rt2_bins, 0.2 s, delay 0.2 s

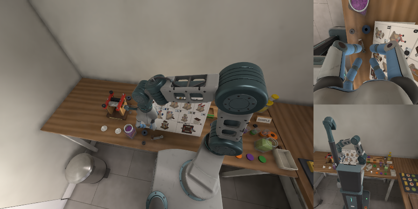R 278 272 185, 0 0 -100, 73 -68 0, 37, tips 0 -28 157, 28 0 157, 0 28 157, -28 0 158. Base. Head 10 55. Camera 11 176 767, 56 10 -82, 17 -98 0

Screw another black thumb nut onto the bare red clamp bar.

0 112 134 101 129 128 159 197 128 128 128 128 128 128 128 128 128 128 128 128 128 128 128 128 128
